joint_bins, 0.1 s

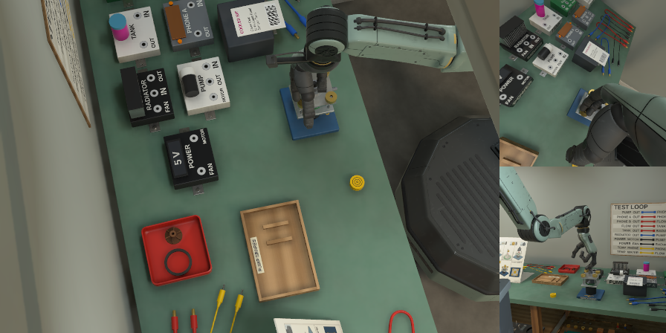R joints 33 29 73 -4 -102 83, 584 -304 179, 25 48 -84, -39 -75 -54, 80, tips 19 7 149, 31 106 150, 8 106 150, -14 48 80. Torso joints 826. Base. Camera 1047 186 1591, -20 -29 -94, -84 54 1

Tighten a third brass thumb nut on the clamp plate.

129 127 129 129 131 98 178 128 128 128 128 128 128 128 128 128 128 128 128 128 128 128 128
